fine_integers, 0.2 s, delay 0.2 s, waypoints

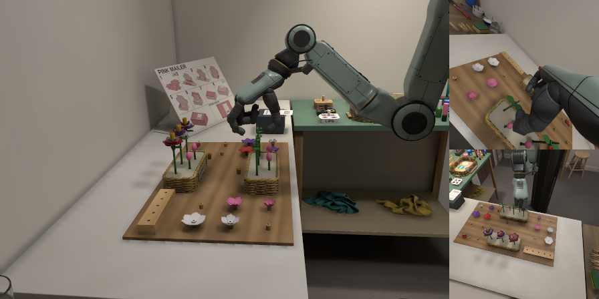R 443 306 949, 0 0 -100, 62 79 0, 32, tips 21 21 132, 21 92 134, 8 52 90, -13 49 79. Base. Camera -197 1060 1261, 67 -66 -34, -72 -70 -4
44326,30598,94919,-10269,-29678,49,3234,2121,2076,13222,2116,9214,13358,815,5225,8952,-1310,4863,7946,0,0,0

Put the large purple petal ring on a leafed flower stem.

46866,27975,96627,-10263,-29659,92,3208,2128,1991,13298,2117,9231,13363,816,5262,8813,-1308,4863,7957,31,0,0
